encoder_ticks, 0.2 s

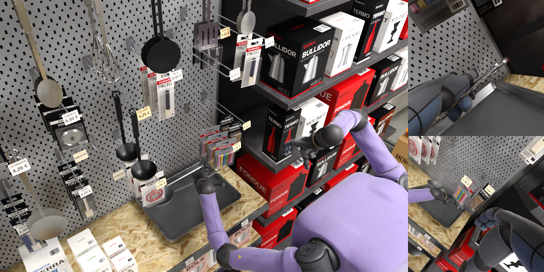R joints 132 0 -65 94 90 -115 93, 347 49 1309, 0 0 -100, 100 0 0, 83, tips 17 -11 104, 26 92 107, 7 92 107. L joints 62 31 -45 73 50 -42 18, 715 209 973, 33 -29 -90, -90 19 -39, 0, tips 58 -82 67, 26 -20 52, 7 -20 52. Torso joints 335. Camera -182 889 2250, 59 -46 -66, -61 -79 0
3550,2052,1313,3114,3075,734,3107,83,17,-11,104,26,92,107,7,92,107,2753,2397,1536,2874,2614,1574,2248,0,58,-82,67,26,-20,52,7,-20,52,335

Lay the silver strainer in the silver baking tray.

3550,2052,1313,3114,3076,734,3108,83,17,-11,104,26,92,107,7,92,107,2787,2335,1516,2732,2675,1614,2142,0,59,-81,68,26,-24,49,7,-23,45,335
